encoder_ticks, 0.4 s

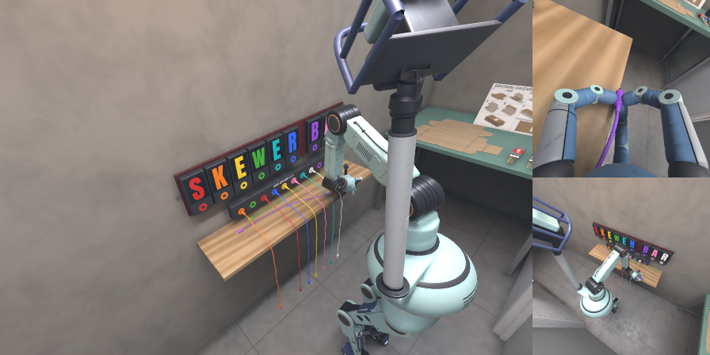R joints 12 51 118 77 -59 97, 371 -310 810, 4 -88 -48, -99 4 -15, 7, tips 0 -15 132, 9 5 132, -8 5 132. Torso joints 271. Base. Camera -243 711 1661, 68 -47 -56, -62 -77 -10
2188,2633,3386,2922,1379,3149,7,0,-15,132,9,5,132,-8,5,132,271,0,0,2048

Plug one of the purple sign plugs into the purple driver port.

2189,2623,3392,2923,1380,3145,0,0,-12,131,6,3,130,-7,2,130,271,0,0,2048
